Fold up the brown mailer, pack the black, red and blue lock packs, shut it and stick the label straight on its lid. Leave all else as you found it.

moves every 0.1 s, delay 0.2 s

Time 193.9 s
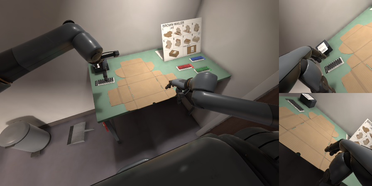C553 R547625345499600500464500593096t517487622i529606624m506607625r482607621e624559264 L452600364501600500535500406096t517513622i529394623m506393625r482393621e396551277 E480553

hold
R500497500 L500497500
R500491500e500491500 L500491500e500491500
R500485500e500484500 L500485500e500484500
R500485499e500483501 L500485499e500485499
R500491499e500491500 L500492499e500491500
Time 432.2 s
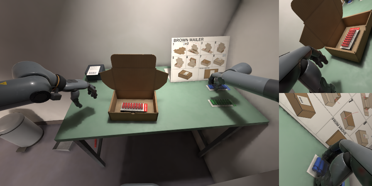C545 R627624398517598505498495600045t516511623i526572624m506573624r485572621e615552286 L437598338500600500444500417058t517491623i527416625m506415625r484416621e377530244 E499545

R483454480
R475452473
R467460471499500501500
R460475470498501502500
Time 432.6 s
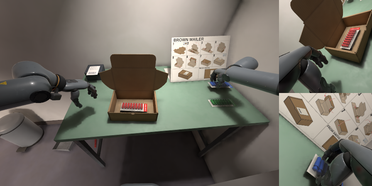C545 R623613393517598506498495600045t516511624i526572625m506574625r485571620e618544278 L437598338500600500444500417058t517491623i527416625m506415625r484416621e377530243 E499545

R454486469497501502500
R451493468496501502500
R449494468496500502500
R449495467497500503500
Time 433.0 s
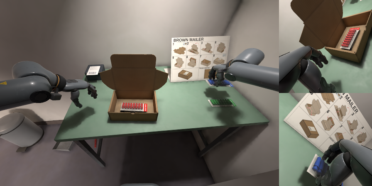C545 R607600379516599504499496600045t516511624i526572625m506574625r485571620e622537267 L437598338500600500444500417058t517491623i527416625m506415625r484416621e377530244 E499545

R450495468497501503500
R450495468496501502500
R449495468496501502500
R449495468497501502500
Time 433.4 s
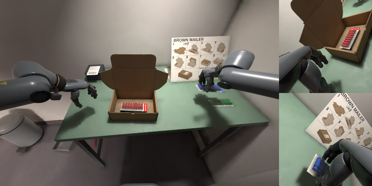C545 R585598365513599500500500600045t516511624i526572625m506574625r485571620e623535262 L437598338500600500444500417058t517491623i527416625m506415625r484416621e377530244 E499545

R448495469497500502500e496496510
R446496475497500502500
R443498482
R441500491500500499500
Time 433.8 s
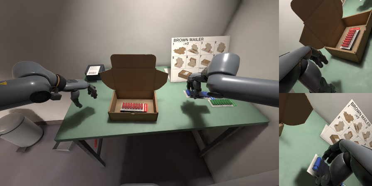C545 R563596350510599495501504600045t516511624i526572625m506574625r485571620e623534263 L437598338500600500444500417058t517491623i527416625m506415625r484416621e377530244 E499545

R440500498501500498500m500491497r500500501
R439500501501500498500e467505555
R439500502502500499500
R439500502503500498500r500498500
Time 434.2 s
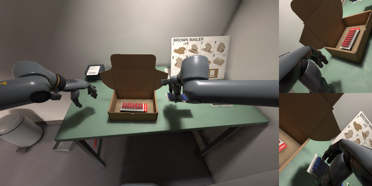C545 R538595345511599495501505600045t516511624i526572625m506574625r485571621e615537282 L437598338500600500444500417058t517491623i527416625m506415625r484416621e377530244 E499545

R440500502503499498500
R440502502503499498500e445503537
R440502502504500499500e442500530
R440502502504500499500e440501524
